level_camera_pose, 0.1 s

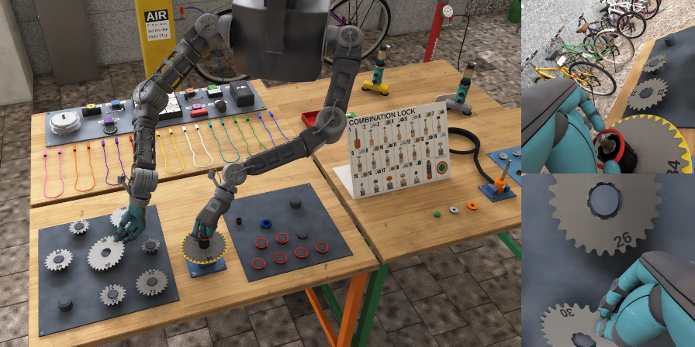R -451 1254 1114, -55 40 -73, 24 92 32, 0, tips 15 42 123, 23 54 125, 5 53 124, -10 41 59. L -158 1186 1066, -13 97 -18, 51 22 83, 23, tips 16 -21 106, 17 -73 108, 6 -45 62, -10 -44 56. Base. Camera 1303, 1 65 76, 100 -2 0
R387814529445540427524592532000t500500500i500500500m500500500r500500500 L461797517487597482551522583023t500500500i500500500m500500500r500500500 B500500500

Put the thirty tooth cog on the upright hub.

R387810528443527422516596521000t502521490i498490496m500491495r500501499 L461797517487597482551522583008t500494498i501507498
